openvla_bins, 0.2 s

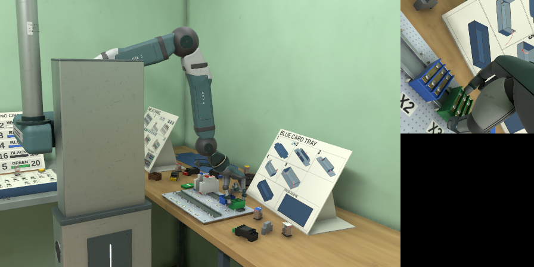R 133 239 1478, 11 99 -3, 85 -8 52, 30, tips 15 14 124, 15 75 126, 6 45 63. Base. Camera 556, 2 -98 -19

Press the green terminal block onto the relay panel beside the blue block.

129 112 125 128 128 128 104 128 122 128 128 135 128 128 128 130 128 128 128
